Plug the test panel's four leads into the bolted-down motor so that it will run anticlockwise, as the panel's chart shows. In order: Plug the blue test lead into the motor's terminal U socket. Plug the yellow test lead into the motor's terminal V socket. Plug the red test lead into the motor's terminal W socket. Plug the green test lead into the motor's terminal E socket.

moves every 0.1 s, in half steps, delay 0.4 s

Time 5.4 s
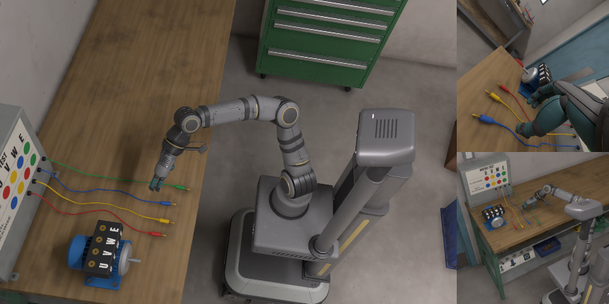C556 R475788409481598495459487410033t513513605i520559606m505559605e565761462

R504534493506478487500t501510498i500497499m500497499
R503534495506478487500t499496502i501505502m500505502
R503532495505478489500i500503501
R502530497505478489500
R501526498504480491500
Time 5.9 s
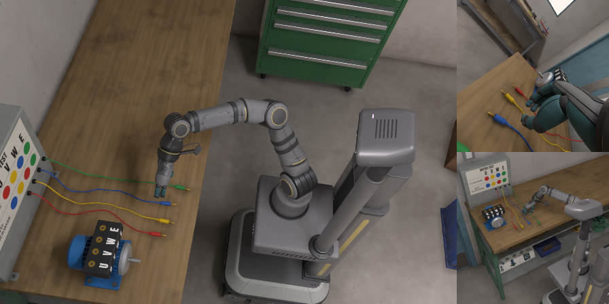C556 R477796408491600496475494403017t513524603i520554605m505554604e557765462

R498520499504484491500
R500512500
R500506500501496498500
hold
hold
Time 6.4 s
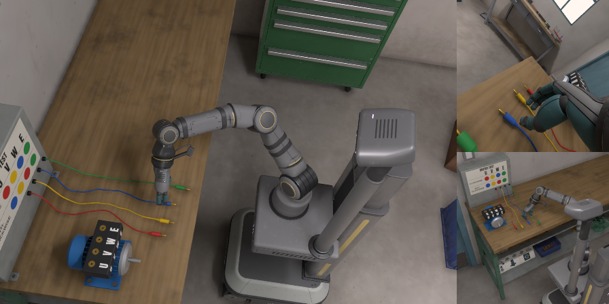C556 R478803407500600500492500400023t513521605i520557606m505557605e550770461

hold
hold
R499498502
R499496502
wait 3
R502524504500502500500
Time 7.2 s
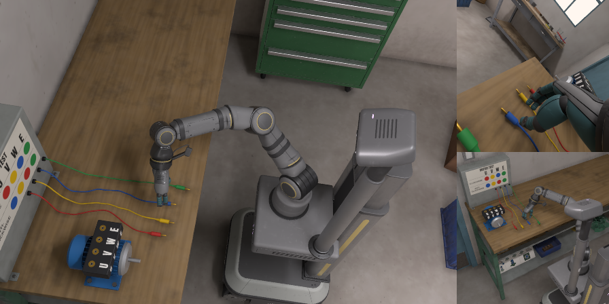C556 R478804407500600500493500400023t513521605i520557606m505557605e549771460

R504548508500504500500
R504556508
R502548504
R500536500
R500528500
R500516500
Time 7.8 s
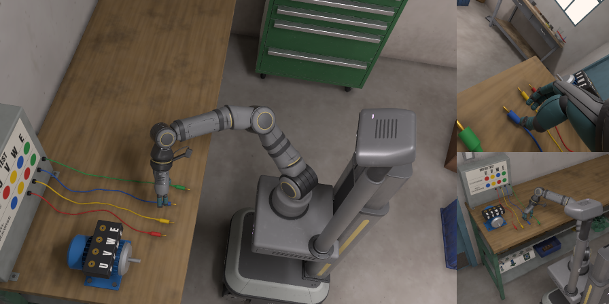C556 R478809407500600500491500400023t513521605i520557606m505557605e550771462

hold
hold
hold
R502500501
R500502500
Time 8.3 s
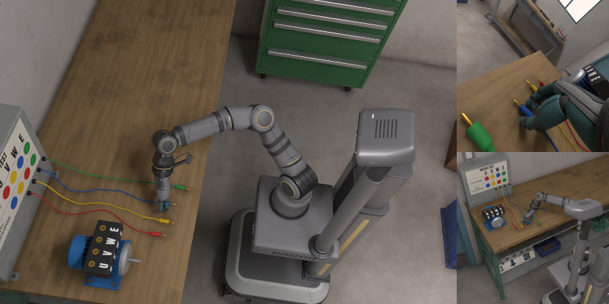C556 R478816408500600500491500400023t513521605i520557606m505557605e550772464

hold
R499502502
hold
Rt500501500
hold
Rt500505500i500496500m500497500
Rt500506500i500494500m500495500
Rt500506500i500494500
R500502500t500507499i500494499m500495500
Rt500507499i500494499m500495500
Rt500507499i500494500m500495500
Rt500501500i499500500m500495500
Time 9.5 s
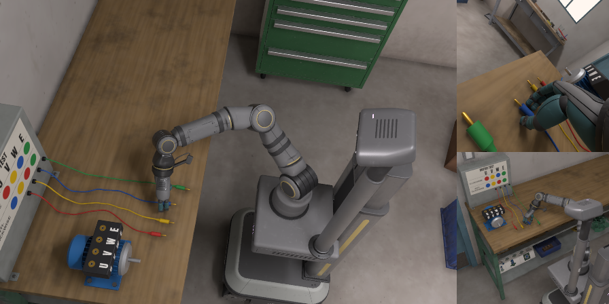C556 R478816408500600500491500400017t513524605i520553606m505554605e550772464

Rt501507498i499498499m500498499
Rt501514495i499496497m500496497
Rt502520493i499492497m499494496
Rt502518493m499493496
Rm499492496
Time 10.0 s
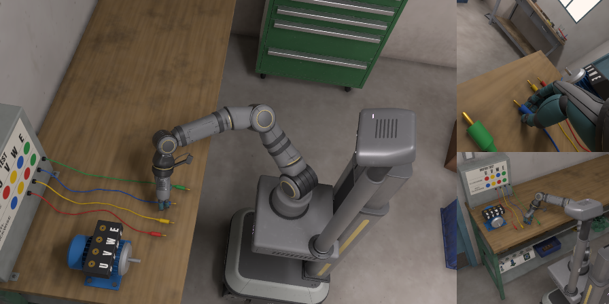C556 R478816408500600500491500400010t513526605i520549605m505549606e550772464

R500498500499500502500t502517494
R504484498499500509500
R507462497500498517500
R507434490500496532500
R505414482498496542500
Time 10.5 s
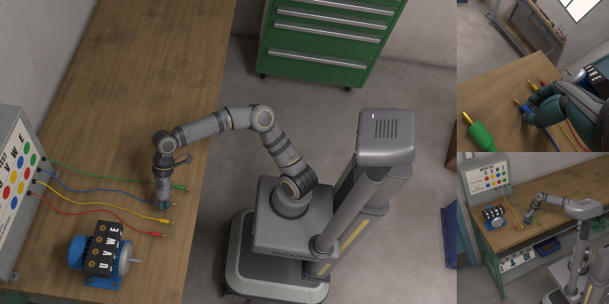C556 R478816408500600500491500400008t513529604i520549605m505549605e550772464

R495398465496494553500
R485394451496494555500
R470398434497494558500
R459408424497494558500
R448420416497494558500
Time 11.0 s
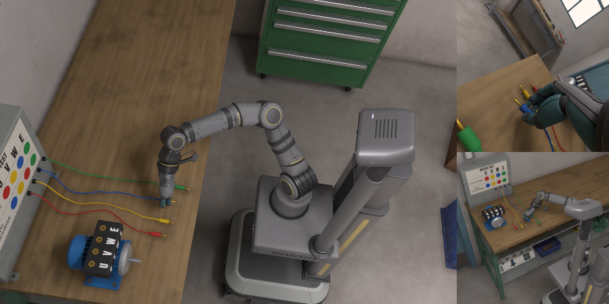C556 R479804405479598499493498400008t513529604i520549605m505549605e559765464

R441430412499492559500
R436442409497492558500
R434450405497494558500t501516494i498491497
R428460403497494558500
R425466401496494560500
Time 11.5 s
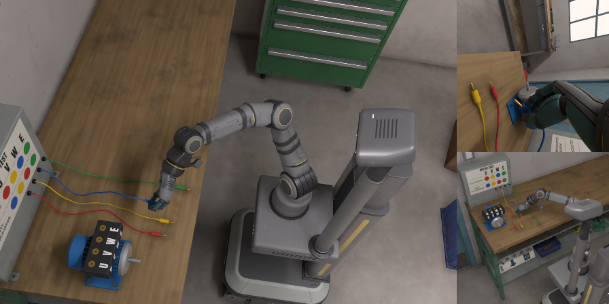C556 R468780387435576495501494400008t513529604i520549605m505549605e560761457

R422474401496494560500
R422480401496494560500
R427490407497494558500
R438500417499494555500
R455512441499496545500
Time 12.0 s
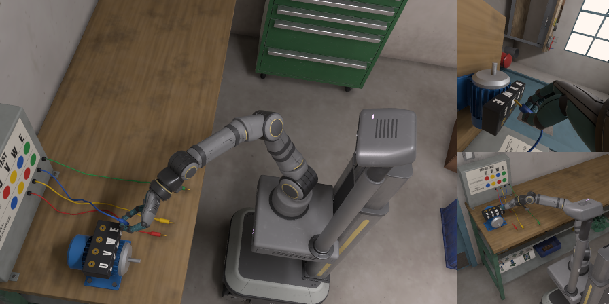C556 R452770367410543490508494401008t512529604i520549605m505549605e549763445

R472518462498496535500
R485518483500498522500
R493514496
R497510501
R501508503
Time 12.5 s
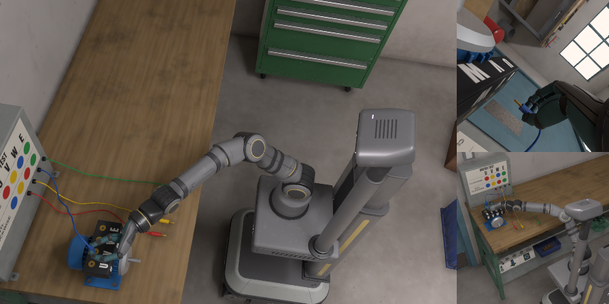C556 R438768348401504485515497401008t512529604i520549605m505549605e538772432

hold
hold
hold
hold
R502504501499500497500
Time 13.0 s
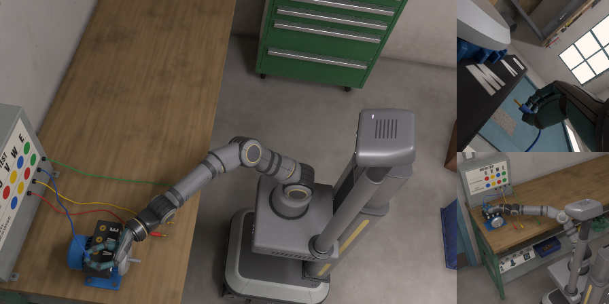C556 R437771346401497485515498401008t512529604i520549605m505549605e538773432

R502508501501500496500
R502510501501500496500
R502510501502500494500
R502512501
R502512501501500496500
R502512501
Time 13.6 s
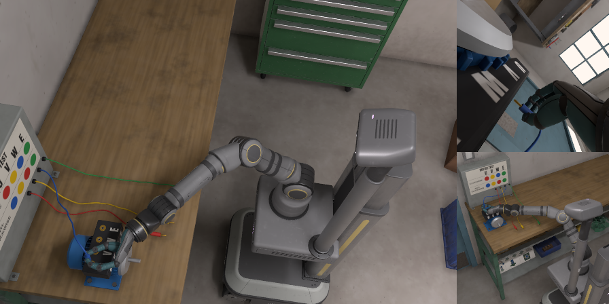C556 R437772346401499485515498401008t512529604i520549605m505549605e538772432

R501510503
R501508503
R501508503
R501506503i498490496m500493497
R499504502
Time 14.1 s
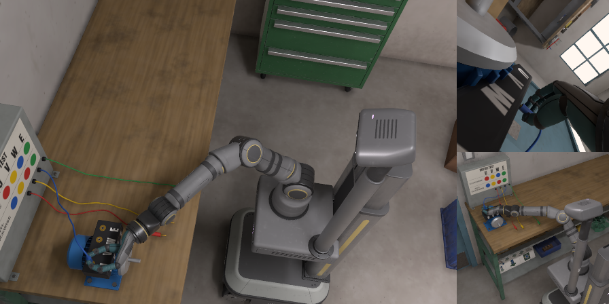C556 R437775346401502485515498401008t512529604i520549605m505549605e538772432

R499504502
hold
R501506503
R501506503
R501508503
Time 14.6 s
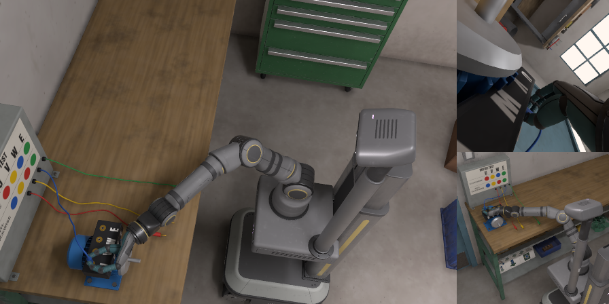C556 R437777346401502485515498401008t512529604i520548605m505549605e538772432

R499510502
R499512502
R498512503
hold
hold
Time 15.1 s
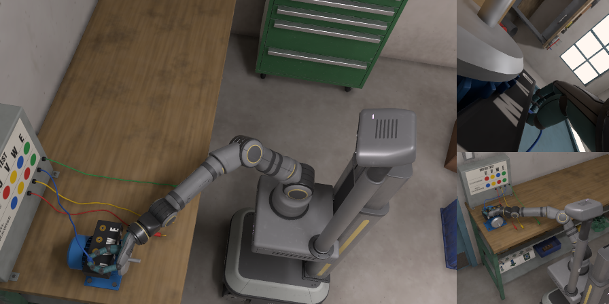C556 R438778346401502485515498401008t511529604i520548605m505549605e538772432

hold
R499500502t501509497i499495498m500496498
R499496502t500501500i500499500m500499500
R499486502t500499500i500501500m500501500
R498474503502498501500t500499500i500502500m500502500
R496464502502498504500t499499500i500502500m500503500
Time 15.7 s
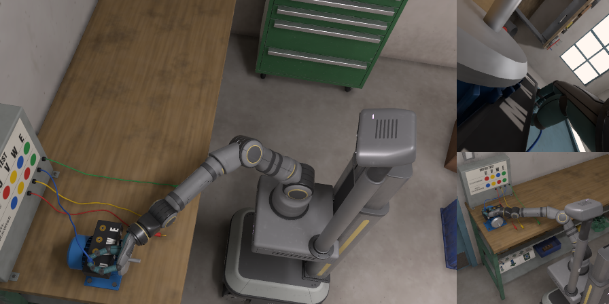C556 R437779346401502485515498401008t512528604i520549605m505549605e538772432

R494464501504498505500t499498500i500503500m500503500
R496476499t500497500i500504500m500504500
R497488501502500501500i500504500
hold
Rt501499500
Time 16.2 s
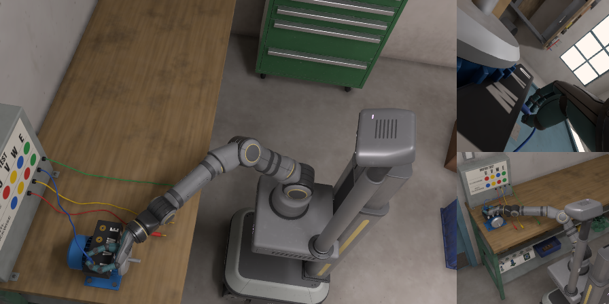C556 R437773346401501484516499401013t512526605i520551605m506552605e537774432

hold
Rt501504500i500497500m500498500
Rt500506500i500494500m500495500
R502498504
Rt500505500i500494500m500495500
Rt500505500i500494500m500495500
Rt500505500i500494500m500495500
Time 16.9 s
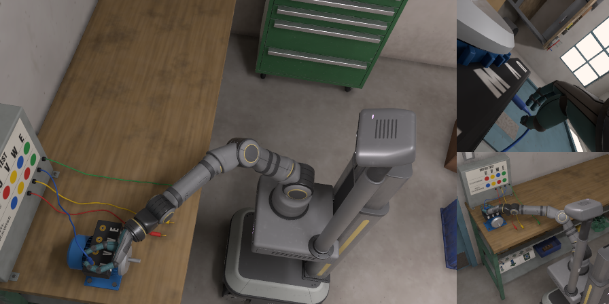C556 R436772346401500484516500401017t513525605i520554606m506554605e536774432

Rt500505500i500494500m500495500
Rt500501499i499499499m500495500
Rm500495500
Rt500501499m500494500
Rm500494499
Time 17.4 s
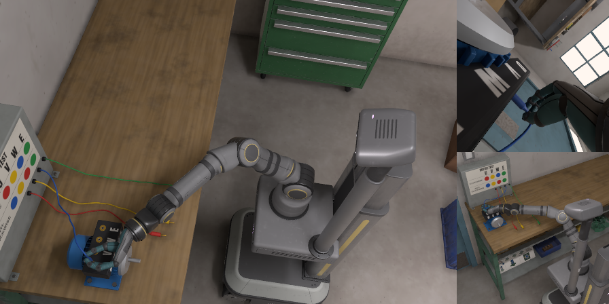C556 R436772346401500484516500401003t512531605i521547606m506547605e536774432

Rt501509498i499495499m499497498
Rt501514496i499493498m499496497
Rt502515495i499493498
R499500502m499494497
R499506502
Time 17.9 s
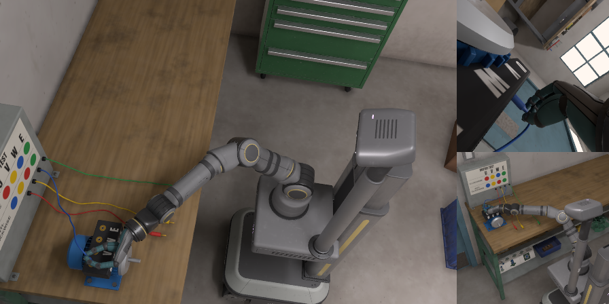C556 R437772346401500484516500401002t512529605i520546605m506541606e536774432

R499512502t502514495i498493497
R499518502m499494496
R499522502t503517494i498491497m499493496
R497524501t503519492i498490496m499492495
R497528501t504521492i498489496m500491495
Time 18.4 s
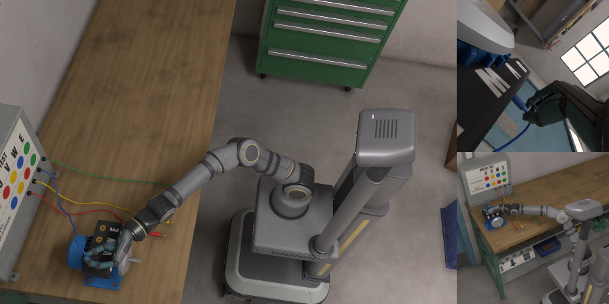C556 R436772346401500484516500401000t512531605i520545606m505542606e536774432

R496530499t504523490i497488495m500490494
R497530501t505525488i497487494m500489493
Rm498490494
hold
Rt505525489
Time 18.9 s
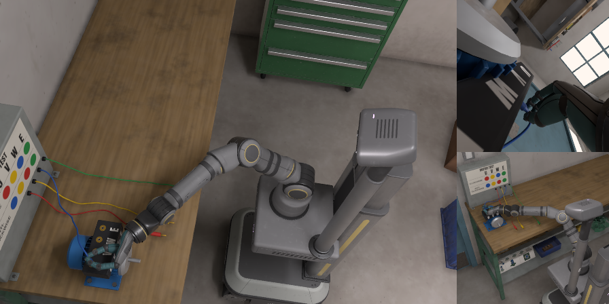C556 R437774346401499484516499401000t511532604i520545606m506541605e537774432

Rm499490494
R494528501
hold
hold
R496514502
R496500499t504517493i498492497m499496497
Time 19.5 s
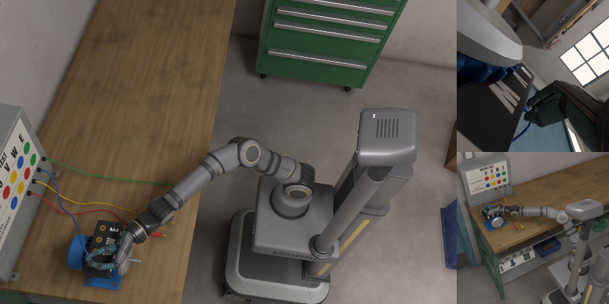C556 R437775346401498484516499401000t510532604i520545606m505540604e536774432

R496492499505500489500t503502498i500503499m500508500
R499486502505500482500t502490500i501512500m500515501
R511482505502502475500t502488500i501513500m500517501
R528480509500504468500t501487501
R546480517500508461500t500494500i500504500m500505500
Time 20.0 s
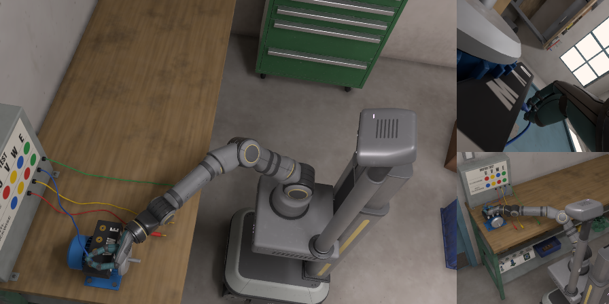C556 R436774346401503484516500401000t512532604i520547605m505544604e536775432

R558484529499508456500t500499500
R566490545499510451500t500501500m500499500
R570502557500510447500
R568516563501510445500
R563526567499510444500
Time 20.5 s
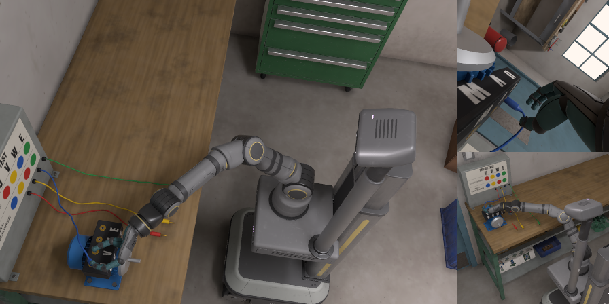C556 R443771349404527487512497401025t513521604i520558605m505558605e541768433

R557534570498510446500
R551540571498510446500
R548544571498510446500
R544548571499510444500
R542552570499510444500
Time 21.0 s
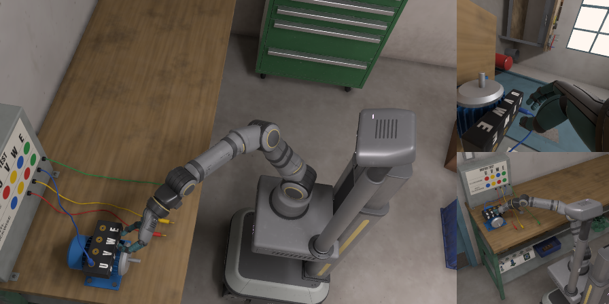C556 R459776363423563494502493400023t513521604i520558605m505557605e551761441

R538556569499510444500
R535560570498510446500e490516532
R532562567500510447500
R527560560500508447500
R522556549500508450500
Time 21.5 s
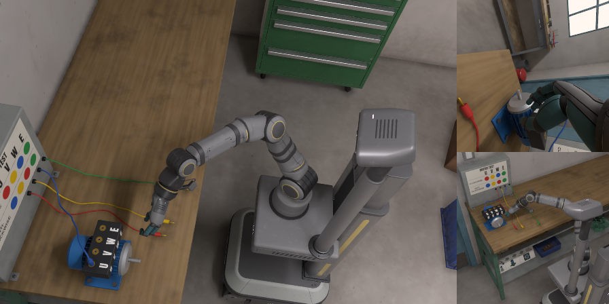C556 R471790380460592499490494401023t513521604i520558605m505557605e555761448

R513548535499508458500
R507538522500506468500
R504522512
hold
R501500503501500498500
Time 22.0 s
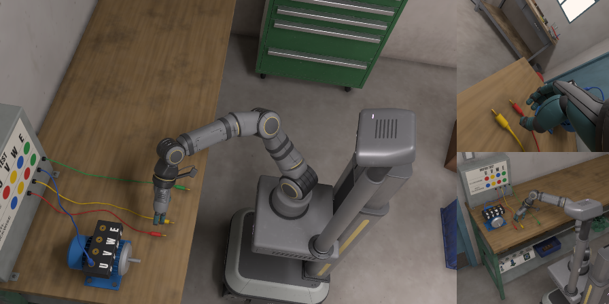C556 R478803391497600499482499402023t513521604i520558605m505557605e551765453

hold
hold
R500522500501502503500
R499542497499502504500
R498552499
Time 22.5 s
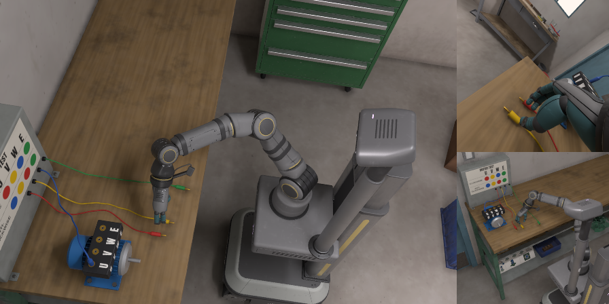C556 R478805392502600500481500402023t513521604i520558605m505557605e549767453

R500546500
R501536503
R502526501
R500514500
hold
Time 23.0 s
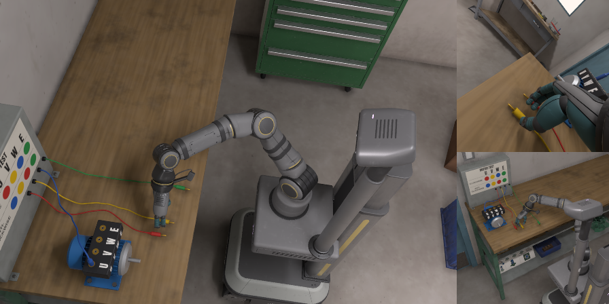C556 R478814392500600500481500402023t513521604i520558605m505557605e549768455

hold
Rt500502500i500497500m500498500
Rt500505500i500495500m500495500
Ri500495500
Ri500494500m500495500
Rt500504500i500494500m500495500
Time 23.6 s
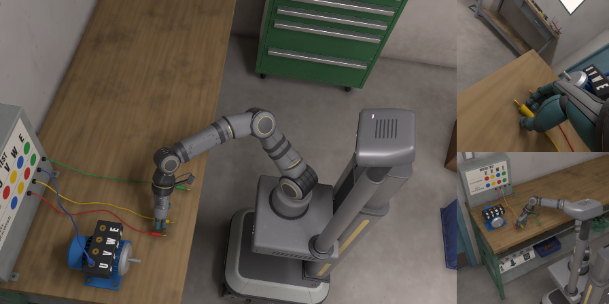C556 R478816392500600500480500402023t513521604i520557605m505557605e549768456

Rt500504500i500494500m500495500
Rt500504500i499494500m500495500
Rt500501499i499498499m500499499
Rt500508497i499496498m500497498
Rt501515495i498494497m500495497
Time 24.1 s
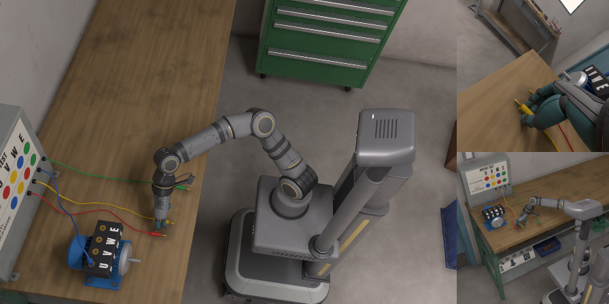C556 R478816392500600500481500402011t513526605i521550606m505550605e549768456

Rt502518494i498492497m500493497
hold
R499498502501500503500i499491497m499492497
R503486499502498508500
R507468497500498517500m499492496
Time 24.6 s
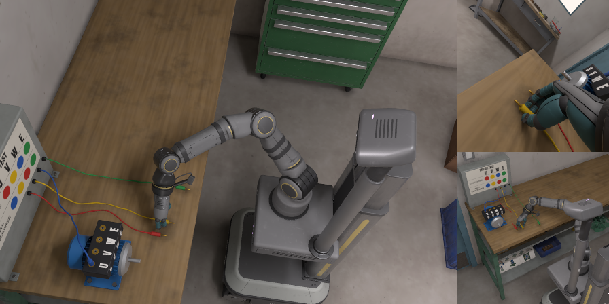C556 R478816392500600500481500402008t513528604i520548605m506549605e549768456

R507440493499496533500
R506420485499492548500
R493404471501490559500
R478396461502488564500e539474492
R462398453501488566500
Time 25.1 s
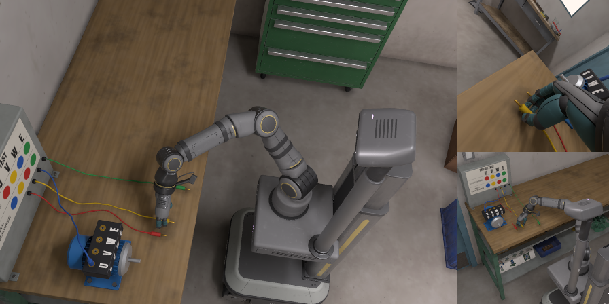C556 R478811391490599500482498402007t513528604i521548605m505548605e553765456

R451404448500488568500
R441412441500490568500
R433418438500490568500
R427428436500490568500
R421436435499488569500
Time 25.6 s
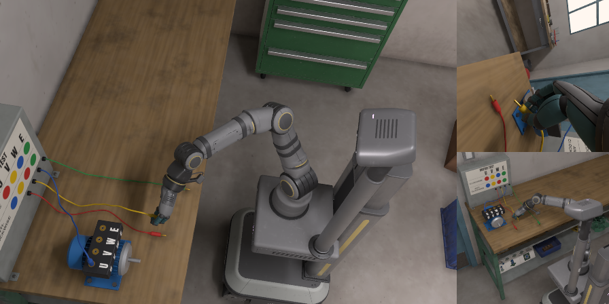C556 R471788382444583498493493401007t513528604i521548605m505548605e561759454

R416446431499488569500
R412458431499488569500
R417478434500490565500
R427496441500490560500
R449514458501492549500
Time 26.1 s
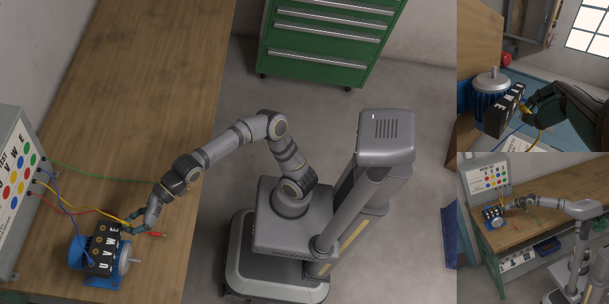C556 R454770367410543491506492400007t513528604i521548605m505548605e553761446

R471524475500494536500
R488524492500498522500
R496518499
R499512502
hold
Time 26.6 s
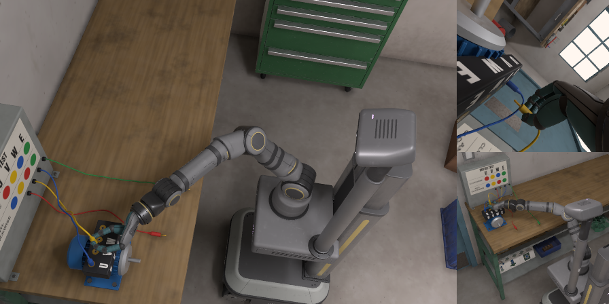C556 R439769355401500484516497401007t513528604i521548605m505548605e540771440

R501504503
hold
hold
hold
R500500500
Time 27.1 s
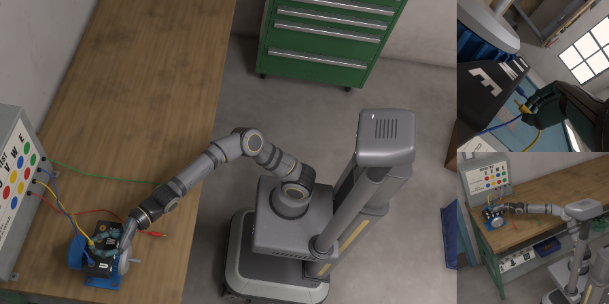C556 R438771355401497484516498401007t513528604i521548605m505548605e539772440

R500504500
R502508501
R502510501
R501512503
R499512502
R499512502
R502512501
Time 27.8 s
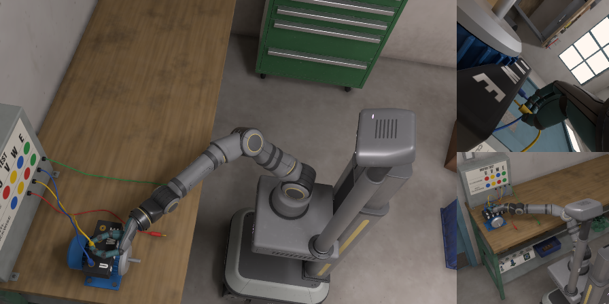C556 R439772354401497484516498401007t513528604i521548605m505548605e539772440

R502510501
R502508501
R499506502
R499504502
R499504502
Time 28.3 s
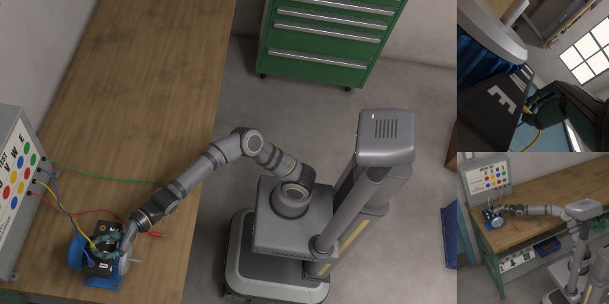C556 R439775354401498484516498401007t513528604i521548605m505548605e539772440

R502504501
R502504501
R500506500
R499508502
R499510502
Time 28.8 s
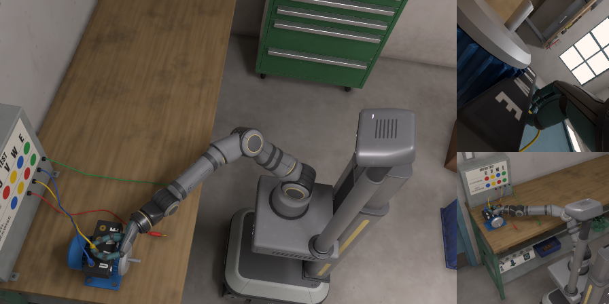C556 R439777354401497484516498401007t513528604i521548605m505548605e539772440

R499512502
R499512502t504516494i498493497
hold
R498498503
hold
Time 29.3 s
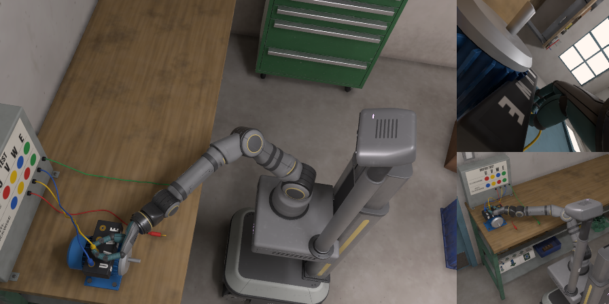C556 R439778354401497484516498401007t511528604i520547605m505548605e539772440

hold
hold
hold
hold
R499502502
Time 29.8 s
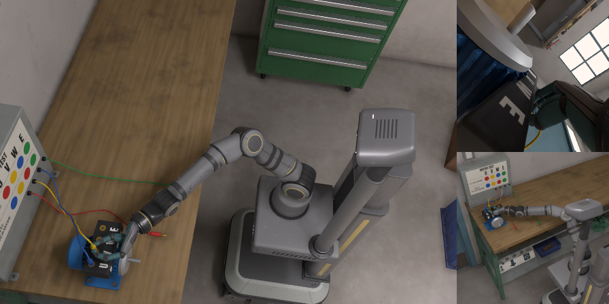C556 R439777354401497484516498401007t512528604i520548605m505548605e539772440

R499504502
R499506502
R500510500
R499512502t505516494
R499512502
R496512502
R500494500
hold
